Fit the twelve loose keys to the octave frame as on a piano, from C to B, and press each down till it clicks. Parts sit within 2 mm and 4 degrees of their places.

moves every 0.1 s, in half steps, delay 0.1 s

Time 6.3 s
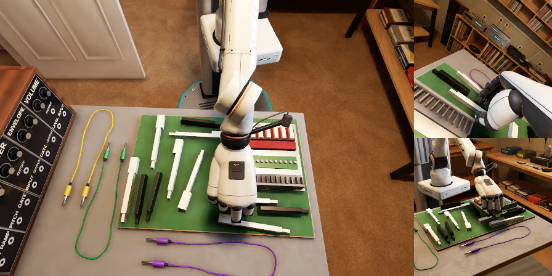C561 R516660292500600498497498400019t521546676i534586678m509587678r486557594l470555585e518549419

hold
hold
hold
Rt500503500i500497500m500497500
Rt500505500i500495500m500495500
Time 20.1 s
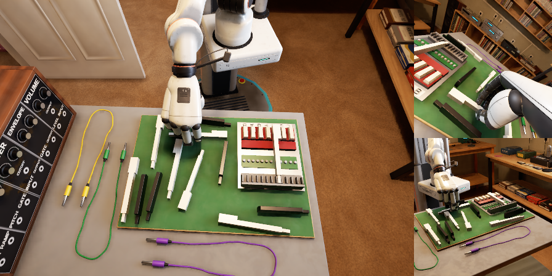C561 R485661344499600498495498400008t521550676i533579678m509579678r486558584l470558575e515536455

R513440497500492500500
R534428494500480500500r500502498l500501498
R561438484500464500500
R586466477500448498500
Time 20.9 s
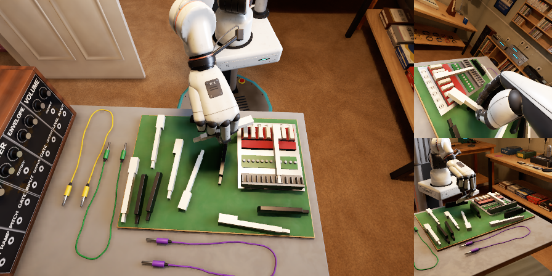C561 R508645337499600498542499409008t521550676i533579678m509579678r486561579l469560572e517536456

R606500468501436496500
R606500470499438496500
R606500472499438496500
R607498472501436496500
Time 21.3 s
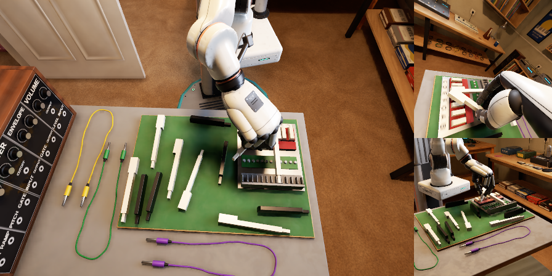C561 R530645331500600499579499438008t521550676i533579678m509579678r485561579l469560572e516539442

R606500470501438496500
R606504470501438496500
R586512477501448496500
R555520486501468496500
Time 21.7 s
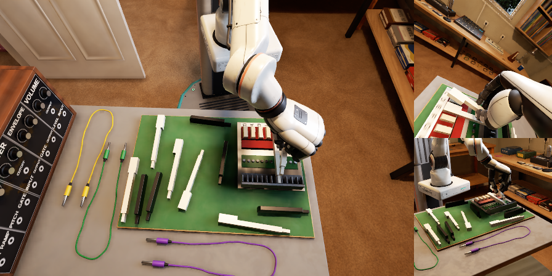C561 R553645325501600500598499481008t521550676i533579678m509579678r485561579l469560572e520547424

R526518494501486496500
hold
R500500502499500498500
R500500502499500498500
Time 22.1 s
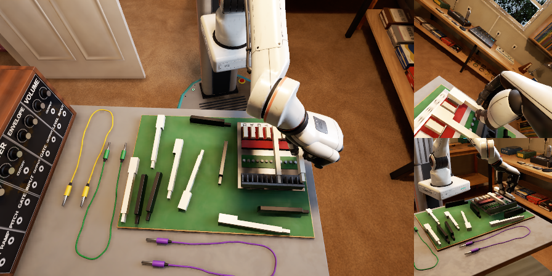C561 R561649323502600501600498496008t521550676i533579678m509579678r485561579l469560572e522551416

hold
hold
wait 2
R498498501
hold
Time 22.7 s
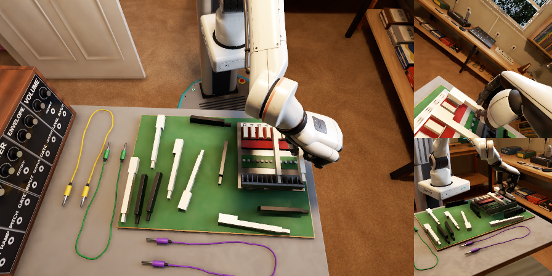C561 R561649322503600500600497496008t521550676i533579678m509579678r485561579l469560572e522551416

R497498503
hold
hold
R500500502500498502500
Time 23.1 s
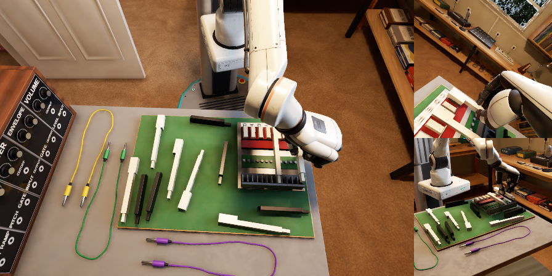C561 R561649323503600500600497496008t521550676i533579678m509579678r485561579l469560572e522551417

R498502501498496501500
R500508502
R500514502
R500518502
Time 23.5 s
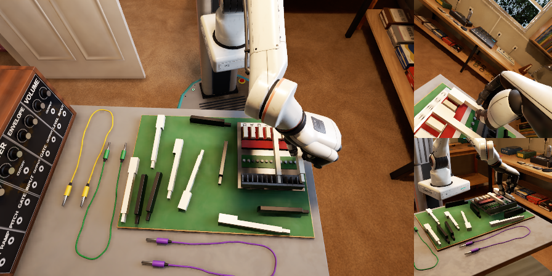C561 R561651323502600499600498498008t521550676i533579678m509579678r485561579l469560572e522551416

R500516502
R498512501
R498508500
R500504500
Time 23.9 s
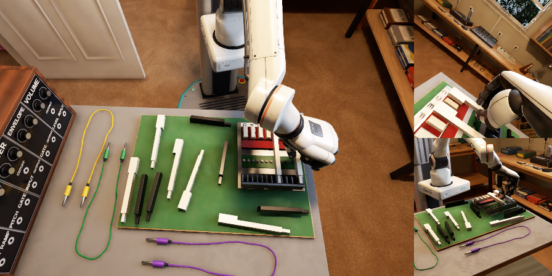C561 R561654323502600500600498498008t521550676i533579678m509579678r485561579l469560572e522552415

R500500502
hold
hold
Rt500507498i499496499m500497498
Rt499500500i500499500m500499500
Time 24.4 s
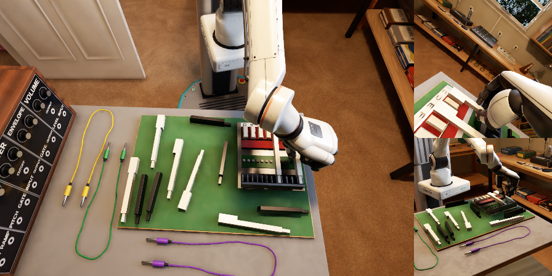C561 R561655323502600499600498498008t521550676i533579678m509579678r485561579l469560572e522552415

Rt500499500i500501500m500501500
Rt500498500i500502500m500502500
Rt500498500i500503500m500502500
Rt500498500i500503500m500503500
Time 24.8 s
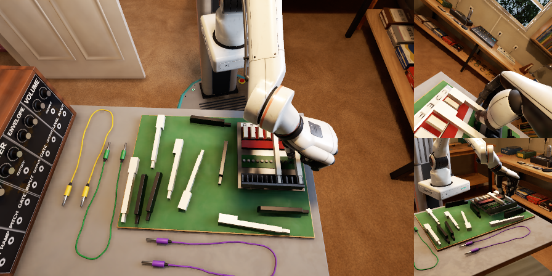C561 R561655323502600499600498498011t521548677i533581678m509581678r485561579l469560572e522552415

Rt500497500i500504500m500505500r500499502l500499502
Rt500499500
Rr500497508l501497507
Ri500501500r500498505l502496506
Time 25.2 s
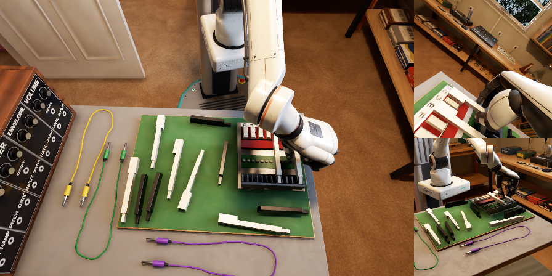C561 R561655323502600499600498498019t521545677i533585678m509585678r486560581l468559573e522552415

R500494502r501496506l501498507
R500488502r500497505l501499505
R496480501500500502500r500498504l500501504
R491474502501502506500r500500503l501500503
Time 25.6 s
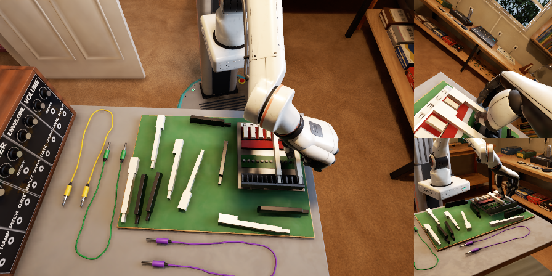C561 R561654323502600499600498498019t521546677i533586678m509586678r486556589l469555581e522552415

R483476502503506515500r500501502
R474488504503510523500r500501502
R477498503501510521500r500501502
R487504501502506511500
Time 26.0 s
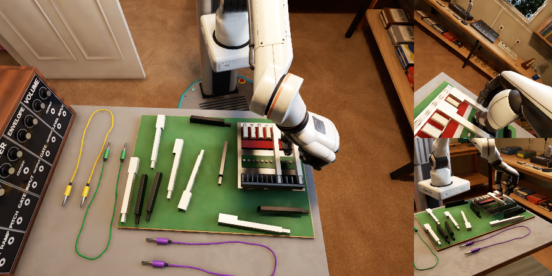C561 R557650323492600501599508493019t521546677i533586678m509586678r486556592l470556584e523550418

R496510501
R501514502
R503516503
R504520501
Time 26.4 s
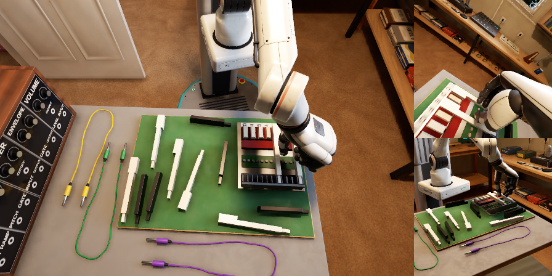C561 R555651323487599502599513491018t521546677i533585678m509586678r486557594l470555584e524550418

R501522502i501504501m500502500
Ri501506502
Ri502509503
Ri502510503m500505502
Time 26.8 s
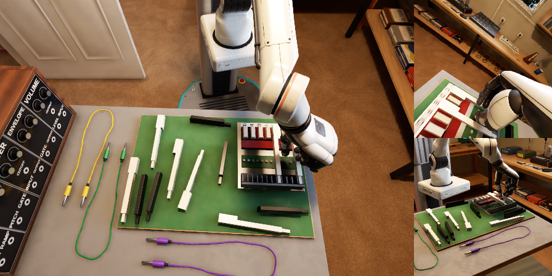C561 R556652323488599502599512491015t521546677i533581676m509584676r486557594l470555584e524551417

Ri502511503
R498518501i502512504m501505503
R502518500i502513504m501506503
R504518501i502514504
Ri502515504
Ri502517505m500507503
R502518500500500502500i503518505
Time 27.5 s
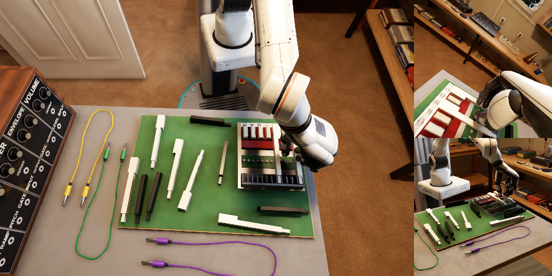C561 R556652323488599501599512491016t521546677i533581676m509584677r486557594l470555584e524551417

Ri503519505m500508504
Ri503520505
R506520501i503521505m501508503
R508520500i503522505
R510520500m501508503
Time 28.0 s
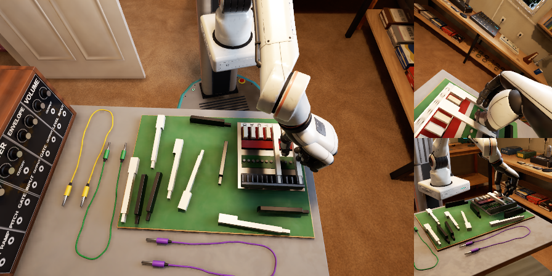C561 R556652323487599501599513491017t521546677i533582677m509586677r486557594l470555584e524550418

Ri503523505
Ri504524505
Ri504525505
Ri504526505
R501508502m500508504
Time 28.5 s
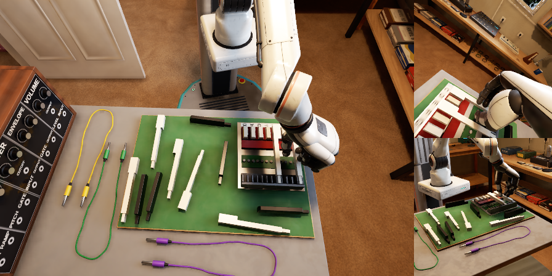C561 R557651322487599501599513491017t521546677i533583677m509587678r486557594l470555584e524551418

R496488501i504527505
R468482496500502498500m500504502
R425482486499506496500i499489498
R394488481499508494500i497480497m500495498
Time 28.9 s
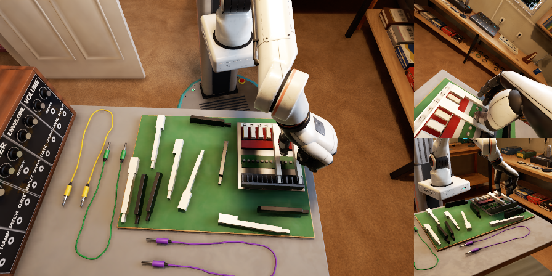C561 R552649321488599501599512490034t521546677i537609682m509594681r486557594l470555584e523550418

R387496481501508494500i497481496m500493497
R389500482499508494500
R392500480499510494500
R392500480499510496500i500499500
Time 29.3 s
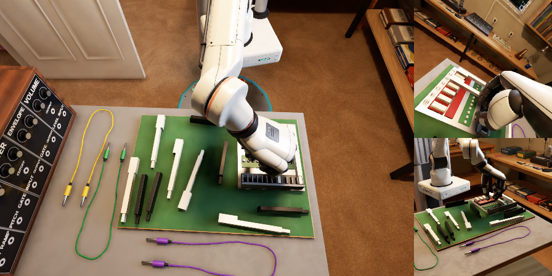C561 R529648317494600501598506483020t521546677i534587678m509587678r486557594l470555584e514552415

R390500480499508496500
R390500480499508496500
R390500480499508496500
R392502480499508496500
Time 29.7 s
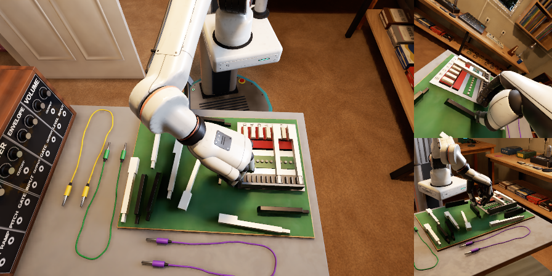C561 R505648312499600501597501477020t521546677i534587678m509587678r486557594l470555584e504558411

R393508483499510496500
R413516485499508496500
R447524491
R480522497
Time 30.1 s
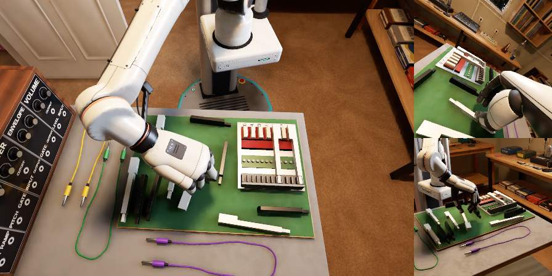C561 R485651308504600500596497471020t521546677i534587678m509587678r486557594l470555584e492567405

hold
hold
hold
hold
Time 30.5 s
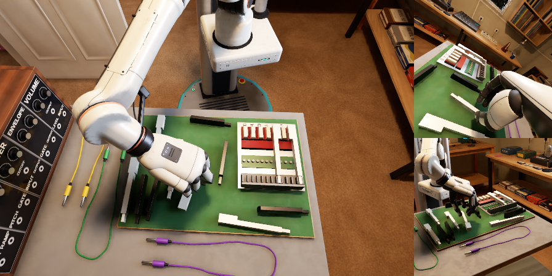C561 R484653307503600500596497471020t521546677i534587678m509587678r486557594l470555584e491570404

R502500500
R504500501
hold
hold
hold
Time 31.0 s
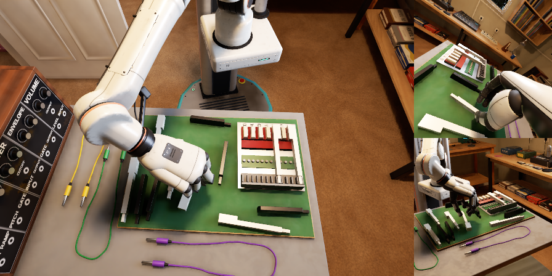C561 R484653307503600500596498471020t521546677i534587678m509587678r486557594l470555584e491569404

R501512502498500500500
R502524500
R502528500498500500500
R502522500
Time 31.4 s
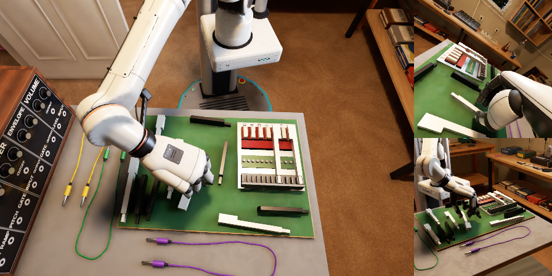C561 R484656307503600499596497471020t521546677i534587678m509587678r486557594l470555584e491570404

R501518502
R501512502
R501506502
hold
